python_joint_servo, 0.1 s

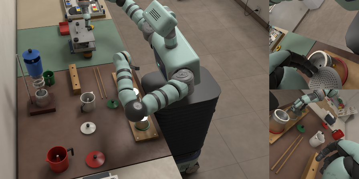R joints 87 95 -45 91 -81 113 89, 468 -335 256, 0 0 -100, 10 100 0, 40, tips 13 4 97, 13 75 97, 6 37 62. L joints 97 50 -57 127 -96 76 151, 336 -13 138, 0 2 -100, 28 96 2, 54, tips 12 -5 104, 18 -71 105, 3 -73 105. Torso joints 147. Base. Camera 655 1101 1177, -23 -67 -70, -96 28 4
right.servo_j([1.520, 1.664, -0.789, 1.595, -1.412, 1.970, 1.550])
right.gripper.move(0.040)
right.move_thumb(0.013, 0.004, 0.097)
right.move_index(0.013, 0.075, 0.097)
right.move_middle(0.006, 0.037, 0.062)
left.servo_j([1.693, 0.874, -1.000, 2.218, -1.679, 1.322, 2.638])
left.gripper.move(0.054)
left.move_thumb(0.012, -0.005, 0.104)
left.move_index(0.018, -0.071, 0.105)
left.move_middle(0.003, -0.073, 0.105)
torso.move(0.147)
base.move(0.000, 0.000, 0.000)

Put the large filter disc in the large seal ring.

right.servo_j([1.518, 1.663, -0.789, 1.595, -1.410, 1.967, 1.550])
right.gripper.move(0.039)
left.servo_j([1.755, 0.720, -1.035, 2.151, -1.727, 1.304, 2.709])
left.gripper.move(0.039)
left.move_thumb(0.013, -0.021, 0.103)
left.move_index(0.018, -0.060, 0.104)
left.move_middle(0.003, -0.068, 0.105)
